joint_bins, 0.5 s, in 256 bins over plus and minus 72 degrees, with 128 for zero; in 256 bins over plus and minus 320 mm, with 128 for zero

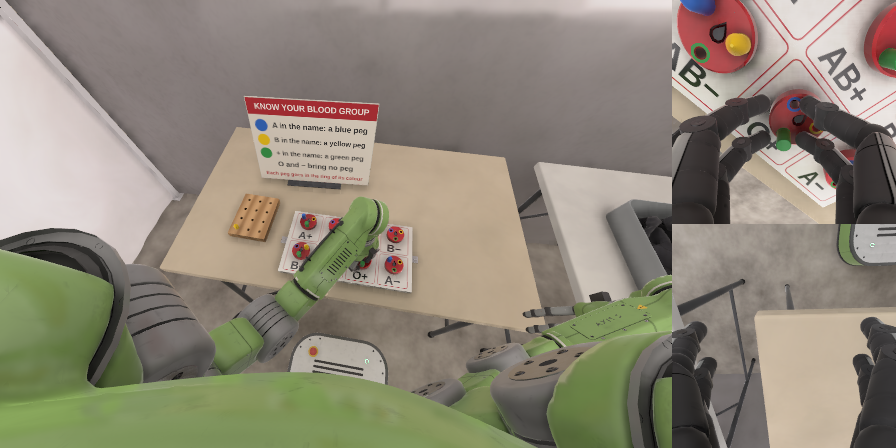R joints 60 -26 78 58 126 141 -24, 270 -527 109, 0 0 -100, 1 100 0, 126, tips 18 -74 147, 18 74 147, -18 74 147, -18 -74 147. L joints -34 -17 52 73 128 137 -61, 394 -13 49, 0 0 -100, 74 -68 0, 24, tips 18 20 147, 18 -20 147, -18 -20 147, -18 19 147. Torso joints 735. Base. Camera 97 10 766, 49 8 -87, 16 -99 0

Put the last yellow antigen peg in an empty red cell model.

128 128 128 128 128 128 128 255 128 128 128 128 128 128 128 128 128 128 128 128 138 118 148 126 116 144 106 48 128 128 128 128 128 128 128 128 128 128 128 128 128 128 128 128
